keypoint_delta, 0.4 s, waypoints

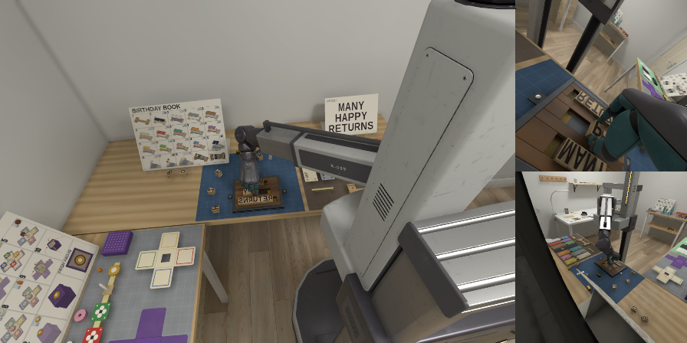R -77 806 670, 0 100 0, 5 0 -100, 7, tips 15 26 122, 16 63 122, 7 32 70, -8 29 65, -17 31 56. Base. Camera 848, -6 72 69, 100 8 0

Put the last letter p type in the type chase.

R499508500500500494499500507t502519494i503482494m500500500r500500498l500500501 B500500500
